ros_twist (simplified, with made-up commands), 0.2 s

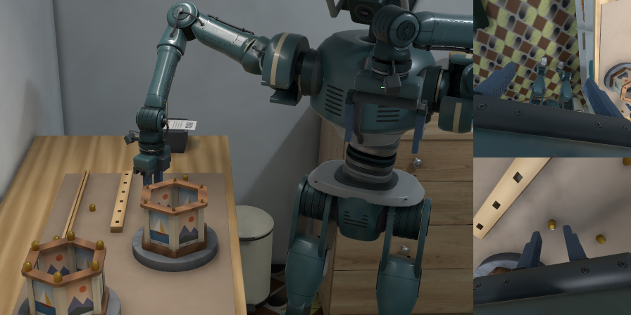R 205 -515 62, 0 0 -100, -100 8 0, 36. L 486 113 439, 0 0 -100, 0 -100 0, 110. Base. Camera 1663 298 934, -84 -33 -42, -38 93 2

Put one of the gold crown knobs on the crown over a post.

right_twist: {linear: {x: -0.003, y: 0.001, z: -0.035}, angular: {x: 0.00, y: 0.00, z: 0.00}}
right_gripper: {position: 0.036}
left_twist: {linear: {x: 0.000, y: 0.000, z: 0.000}, angular: {x: 0.00, y: 0.00, z: 0.00}}
left_gripper: {position: 0.110}
cmd_vel: {linear: {x: 0.000, y: 0.000}, angular: {z: 0.00}}
